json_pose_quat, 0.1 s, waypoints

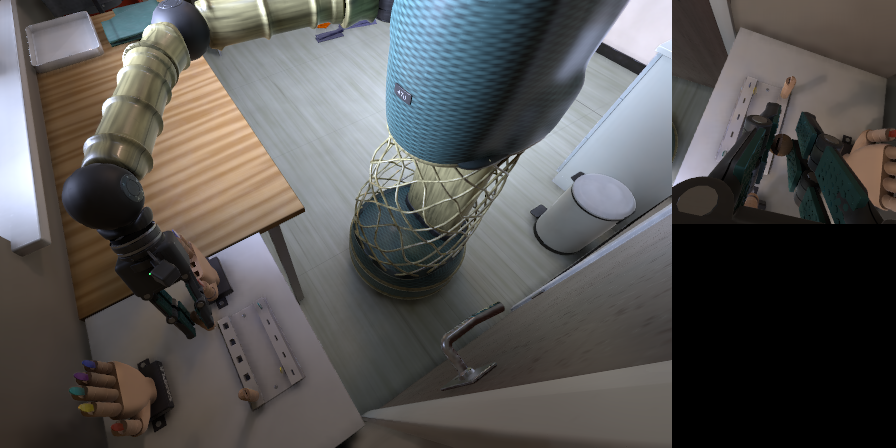R 806 223 234, 1 53 -85, 100 0 1, 19. Base. Camera 672 472 759, -26 -45 -86, -85 53 -2
{"arm": {"position": [0.806, 0.223, 0.234], "rotation": [0.192, -0.679, -0.680, -0.199], "gripper": 0.019}, "base": [0.000, 0.000, 0.000]}

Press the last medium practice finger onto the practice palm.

{"arm": {"position": [0.802, 0.154, 0.262], "rotation": [0.189, -0.683, -0.678, -0.195], "gripper": 0.000}, "base": [-0.001, 0.000, 0.000]}
